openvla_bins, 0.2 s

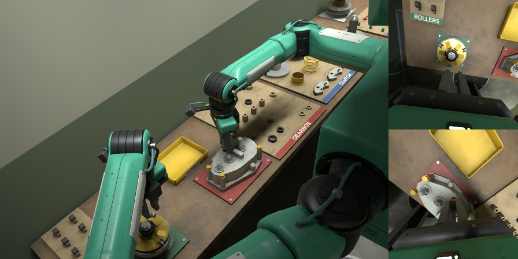R 93 41 1116, 11 74 67, -25 -63 73, 16. L -104 187 863, 10 73 67, 66 -56 50, 19. Base. Camera 880, -10 -73 -67

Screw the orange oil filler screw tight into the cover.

128 128 129 128 128 128 16 128 128 128 128 128 128 43 128 128 128
